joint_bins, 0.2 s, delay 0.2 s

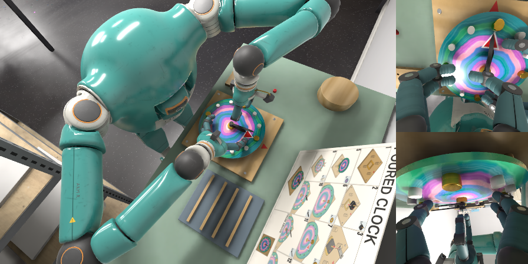R joints 93 66 -68 134 -83 37 78, 335 37 909, -13 79 -61, -99 -11 6, 111, tips 0 -65 146, 12 64 147, -12 64 146. L joints 110 63 -60 137 -75 96 23, 331 117 928, 0 2 -100, 22 -98 -2, 21, tips 0 20 130, 12 -19 131, -12 -18 131. Torso joints 387. Base. Camera 531 -219 1594, -35 25 -90, 74 67 -10

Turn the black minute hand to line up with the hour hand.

128 128 128 128 128 128 128 226 128 128 128 128 128 128 128 128 128 131 118 126 124 126 128 133 43 128 128 128 128 128 128 128 128 128 128 128 128 128
